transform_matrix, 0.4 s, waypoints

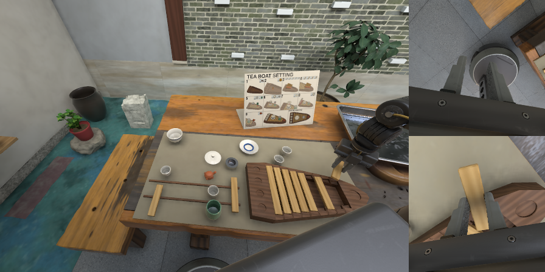R 301 -666 91, 0 -1 -100, -85 -53 0, 25. L 400 430 260, 0 0 -100, 24 -97 0, 32. Base. Head -19 46. Camera 126 -26 660, 66 -22 -72, -32 -95 0
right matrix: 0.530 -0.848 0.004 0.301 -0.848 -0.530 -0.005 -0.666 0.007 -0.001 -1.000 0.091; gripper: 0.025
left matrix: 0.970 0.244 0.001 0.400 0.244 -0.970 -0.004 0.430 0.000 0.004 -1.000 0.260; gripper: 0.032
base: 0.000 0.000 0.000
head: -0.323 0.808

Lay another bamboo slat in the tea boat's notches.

right matrix: 0.755 -0.656 0.002 0.263 -0.656 -0.755 -0.002 -0.641 0.003 0.000 -1.000 0.091; gripper: 0.016
head: -0.324 0.808
